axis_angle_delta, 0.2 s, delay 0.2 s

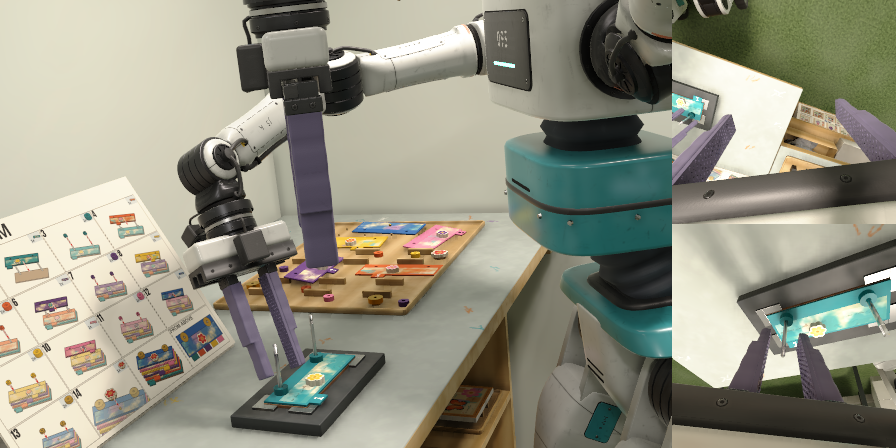R 482 122 64, -22 37 -90, -85 -52 0, 34. L 427 397 290, 0 0 -100, 0 100 0, 128. Base. Camera 447 1102 462, -5 -97 -23, -99 8 -11

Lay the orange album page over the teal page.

right position: -1.7 -4.2 5.6; rotation: -0.91 -0.21 -0.34 3.1
left position: 0.0 0.0 0.0
base: 0.0 0.0 0.0
